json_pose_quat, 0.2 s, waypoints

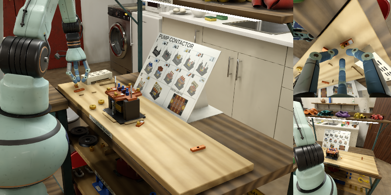R 284 401 64, 1 -17 -99, 95 32 -5, 24, tips 0 -20 147, 17 10 147, -17 10 146. Base. Camera -238 -1069 589, 48 79 -37, 86 -52 0
{"arm": {"position": [0.284, 0.401, 0.064], "rotation": [0.052, 0.580, 0.811, -0.065], "gripper": 0.024, "thumb": [0.000, -0.020, 0.147], "index": [0.017, 0.010, 0.147], "middle": [-0.017, 0.010, 0.146]}, "base": [0.000, 0.000, 0.000]}

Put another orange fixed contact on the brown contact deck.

{"arm": {"position": [0.280, 0.404, 0.069], "rotation": [0.036, 0.714, 0.698, -0.032]}}
